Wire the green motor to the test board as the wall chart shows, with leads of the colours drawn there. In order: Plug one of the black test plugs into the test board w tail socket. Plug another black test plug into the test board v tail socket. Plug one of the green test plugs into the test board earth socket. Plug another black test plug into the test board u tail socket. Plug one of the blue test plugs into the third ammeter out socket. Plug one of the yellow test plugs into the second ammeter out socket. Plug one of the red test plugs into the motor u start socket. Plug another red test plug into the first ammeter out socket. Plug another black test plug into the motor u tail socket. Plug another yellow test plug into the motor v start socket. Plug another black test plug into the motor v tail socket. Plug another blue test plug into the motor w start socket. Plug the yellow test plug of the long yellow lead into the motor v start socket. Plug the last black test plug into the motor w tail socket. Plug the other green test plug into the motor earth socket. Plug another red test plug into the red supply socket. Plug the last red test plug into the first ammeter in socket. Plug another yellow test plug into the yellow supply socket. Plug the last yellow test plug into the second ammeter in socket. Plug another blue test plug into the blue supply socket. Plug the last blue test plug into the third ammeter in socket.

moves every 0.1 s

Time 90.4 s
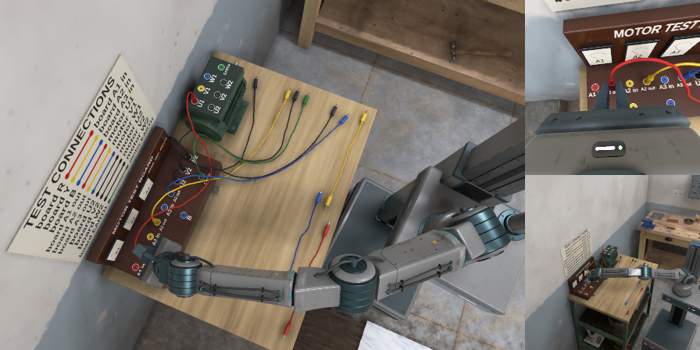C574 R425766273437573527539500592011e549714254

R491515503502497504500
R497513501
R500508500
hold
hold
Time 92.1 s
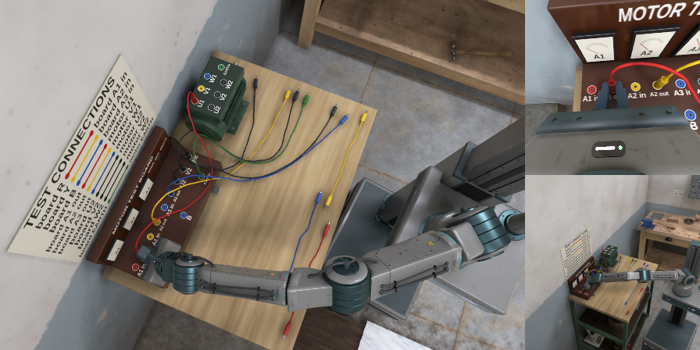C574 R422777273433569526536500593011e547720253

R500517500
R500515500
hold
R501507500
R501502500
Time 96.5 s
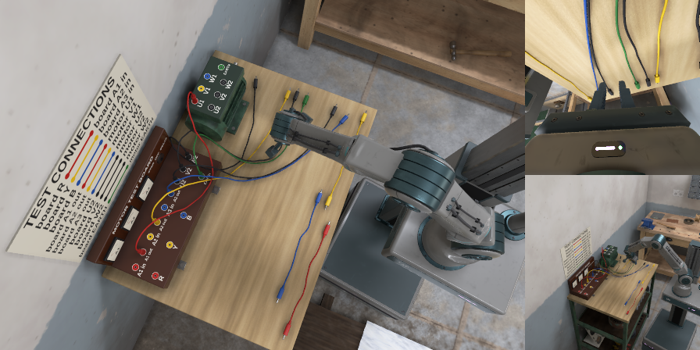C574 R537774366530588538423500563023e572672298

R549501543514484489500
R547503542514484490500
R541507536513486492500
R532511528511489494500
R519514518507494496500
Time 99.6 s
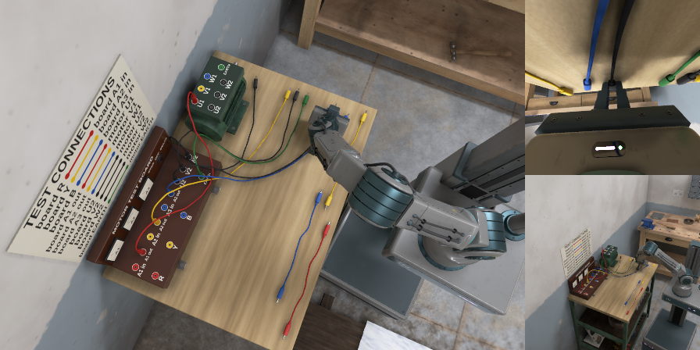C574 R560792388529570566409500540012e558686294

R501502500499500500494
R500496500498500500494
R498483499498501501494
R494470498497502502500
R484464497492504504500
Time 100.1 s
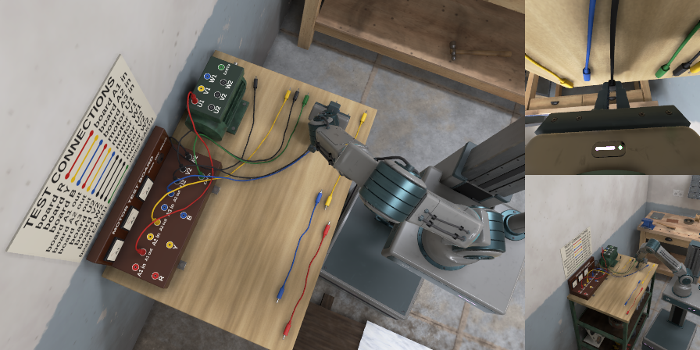C574 R559785388529572563409500541011e565679296

R473463497488507506500
R463463495484510509500
R455464492481512512500
R450466492479513514500
R448470492479513515500
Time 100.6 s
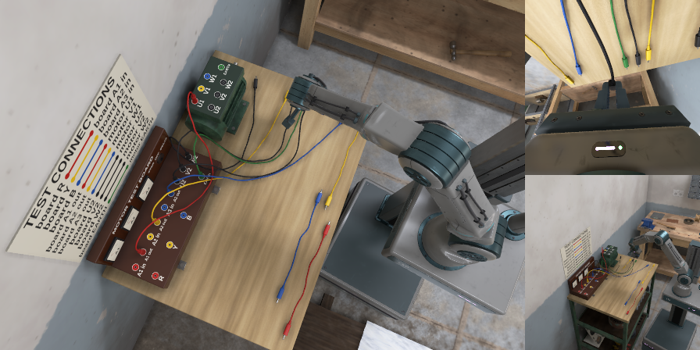C574 R538765384523591533418499558011e579669310

R447473491480513517500
R446474491481514518500
R446474491481514519500
R445475490482514520500
R445475490483514521500
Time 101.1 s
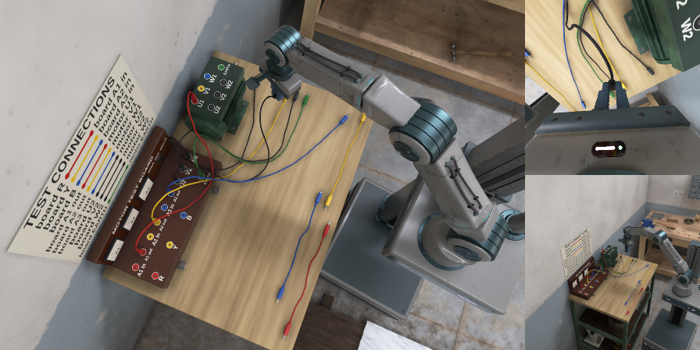C574 R510749379495600496436500576011e578677324

R445476490484514522500
R445478491486514523500
R446480491487514523500
R447484491488514523500
R449490493490513523500
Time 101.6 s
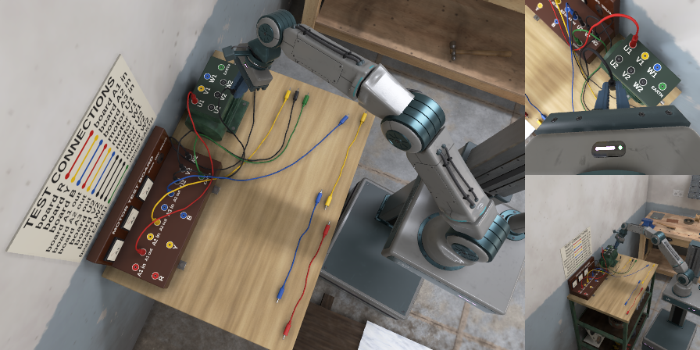C574 R482737373453585477457500590011e577683331

R459500494493511519500
R470508495495509514500
R483514497497505508500
R492517499499502504500
R498514500
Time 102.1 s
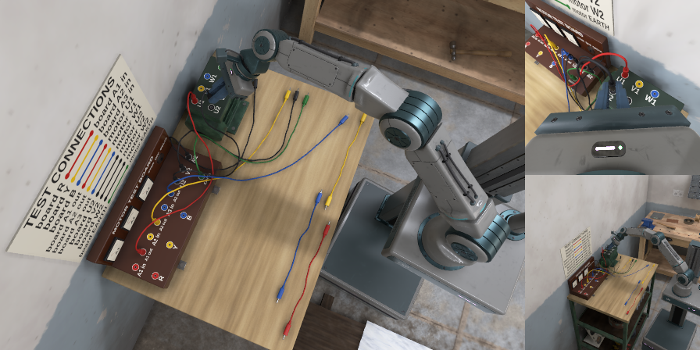C574 R468740371433571477468500595011e576685333

R500508499
hold
hold
hold
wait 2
R500502500
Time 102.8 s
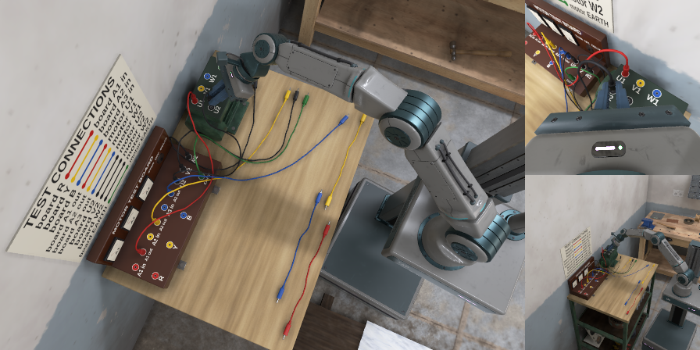C574 R467742371433571478468500595011e576685333

R499504500
R499506499
R500507499
R500510499
R500512500
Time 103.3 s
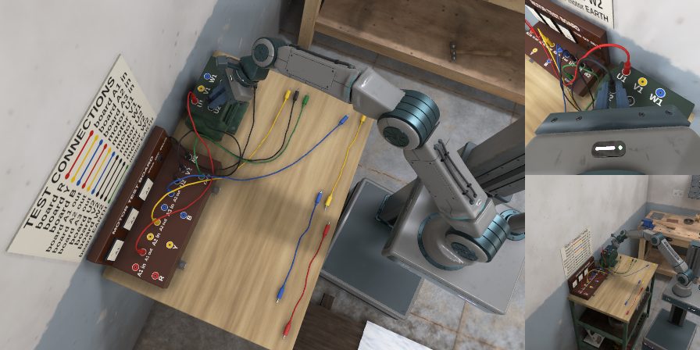C574 R467746370433570478468500595011e576686334

R500514500
R500516500
R500516500
R500518500
hold
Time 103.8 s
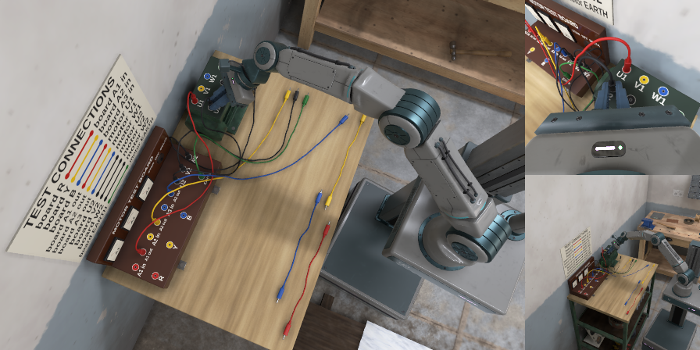C574 R467749370431569478468499595011e576686335

hold
R500508500
R500503500
R500502500
hold
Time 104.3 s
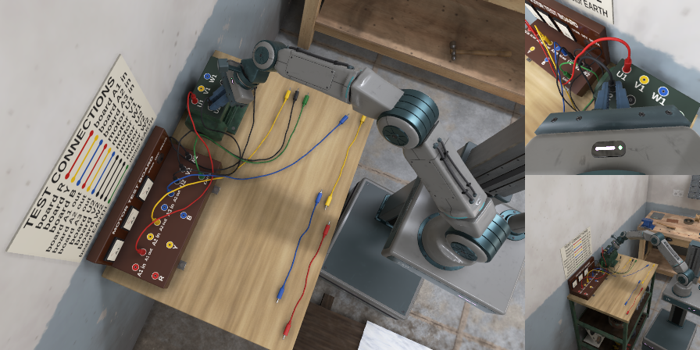C574 R467749370432570477468500595011e576687335

hold
R500502500500500499512
hold
hold
hold
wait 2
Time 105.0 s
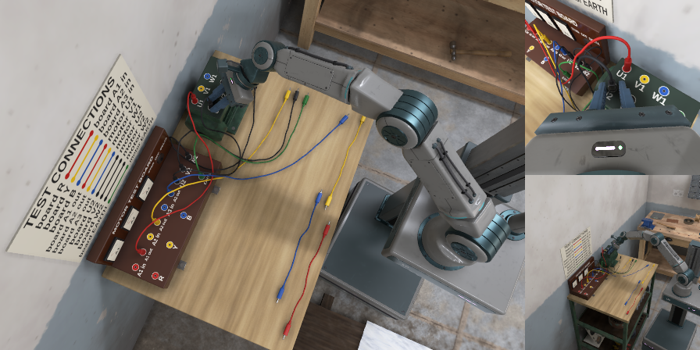C574 R467749370433570477468500595023e576687334

R503496501
R506491502
R511484504500500499500
R516480505500499498496
R520481507502497494500
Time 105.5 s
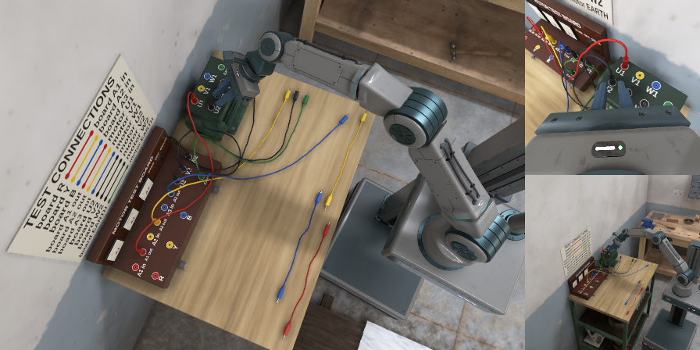C574 R473742372435572477467500594019e579683334

R524486508504494489500
R527494507506490484500
R532502508508487480500
R535510508511486478500
R536514507513485477500
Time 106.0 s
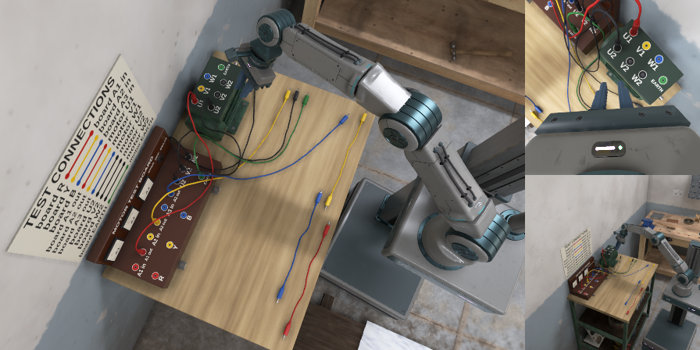C574 R489743377467592481448499586019e576684332

R534517508514485477500
R531519512515485478500
R527521516516485479500
R523521518517485480500
R520521520519485481500
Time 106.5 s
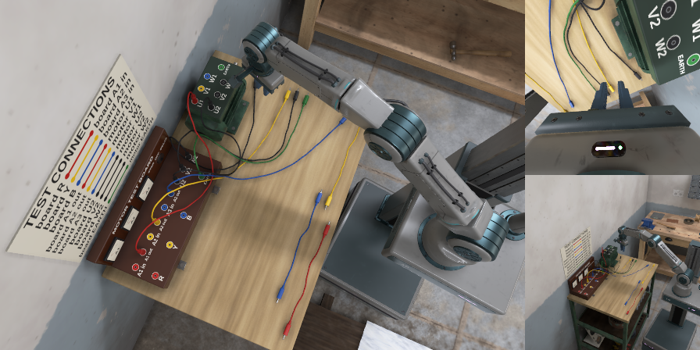C574 R504753386506600507427500568019e569688327

R519521520520485482500
R521522519520485483500
R524525517521485484500
R525528516522485486500
R524530513522485488500
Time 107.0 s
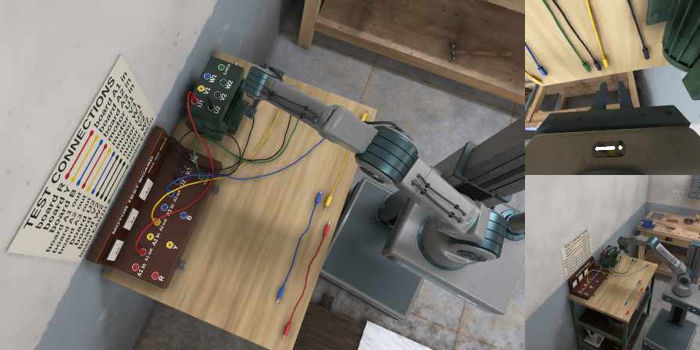C574 R516767396525584548411500546019e564687315

R521533510519487490500
R516533507515490493500e481514474
R510529505509494496500
R505522502505497498500
R502513501
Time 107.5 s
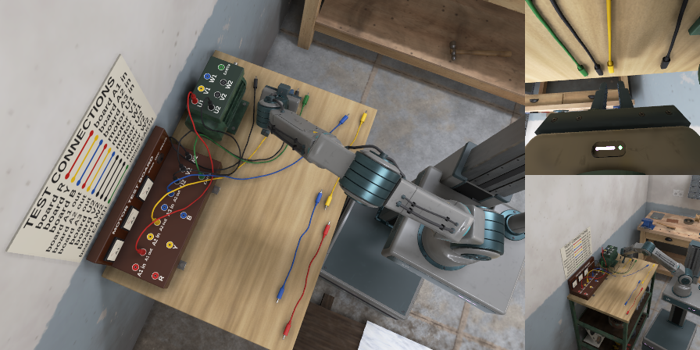C574 R522782399525571566406500535019e556692304

R500506499
R500502500
hold
hold
hold
R502505503500501500500
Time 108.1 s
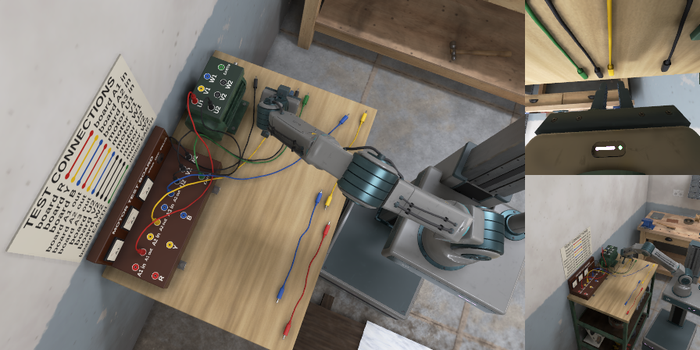C574 R522783399525571566406500535019e555694304

R504510506
R503516507
R502518504
R501516502
R500510501
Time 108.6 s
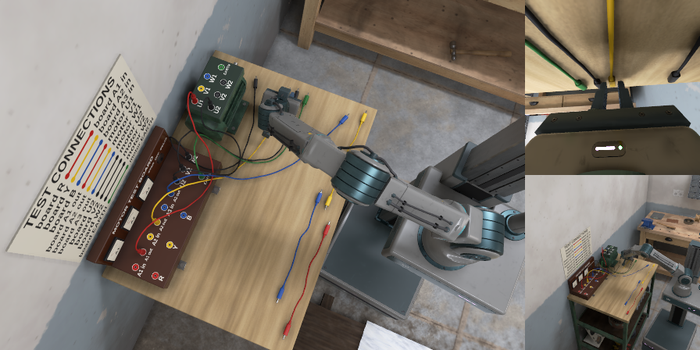C574 R523791401525571566407500536019e553699307

R500504500
hold
hold
R500500500500501500491
hold
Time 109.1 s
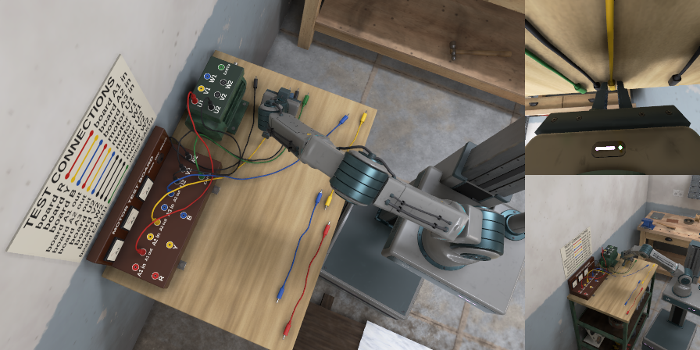C574 R523792401526571566407500536012e553700307

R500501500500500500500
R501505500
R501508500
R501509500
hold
